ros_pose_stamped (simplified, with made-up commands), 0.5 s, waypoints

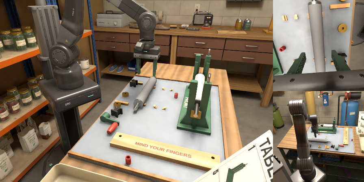R 423 240 131, 0 0 -100, -85 -53 0, 64. Base. Camera 1025 -314 468, -68 56 -47, 64 77 -1
pose: {position: {x: 0.4227, y: 0.2402, z: 0.1314}, orientation: {x: 0.873, y: -0.487, z: 0.000, w: 0.002}}
gripper: {position: 0.0636}
base: {forward: 0.0000, left: 0.0000, turn_left: 0.000}

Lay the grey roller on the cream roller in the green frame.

pose: {position: {x: 0.4251, y: 0.2404, z: 0.0379}, orientation: {x: 0.871, y: -0.491, z: 0.000, w: -0.001}}
